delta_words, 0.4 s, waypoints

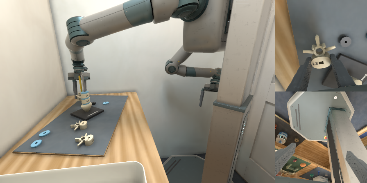R 518 425 915, -30 85 -44, 70 -12 -70, 128. L -391 318 870, 0 98 -21, 100 0 1, 46. Base. Camera 1192, -1 31 95, 100 2 0

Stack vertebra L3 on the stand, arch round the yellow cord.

R right 0 L right 35 up 129 near 42 ccw 27 close 10 B500500500
